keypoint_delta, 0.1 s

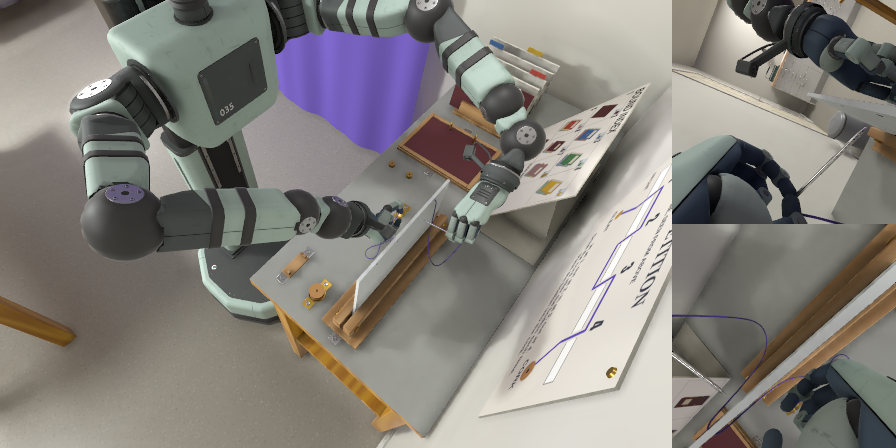R 132 650 405, 76 14 63, -1 98 -21, 10, tips 14 23 90, 14 56 92, 5 36 62, -9 34 55. L 224 615 324, -8 91 -41, 71 34 62, 0, tips 15 -32 90, 17 -42 92, 5 -37 58, -9 -35 52. Base. Camera 1620, 0 86 51, 100 0 0

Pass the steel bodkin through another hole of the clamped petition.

R502500500499495501499504500t500500500i500500500m500500500r500500499 L500499501500500500500500500t500497499i500504498m500500500r500500499
